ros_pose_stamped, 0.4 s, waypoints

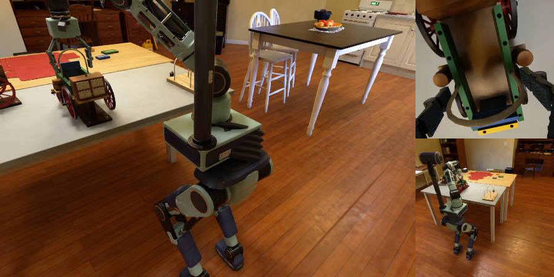R 550 294 997, 0 0 -100, 0 100 0, 116. Base. Camera -563 545 1320, 63 -56 -54, -65 -76 3
pose: {position: {x: 0.5498, y: 0.2937, z: 0.9974}, orientation: {x: 0.000, y: 1.000, z: -0.002, w: 0.002}}
gripper: {position: 0.1156}
base: {forward: 0.0000, left: 0.0000, turn_left: 0.000}

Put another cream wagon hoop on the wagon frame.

pose: {position: {x: 0.5495, y: 0.2842, z: 1.0893}, orientation: {x: 0.000, y: 1.000, z: -0.002, w: 0.001}}
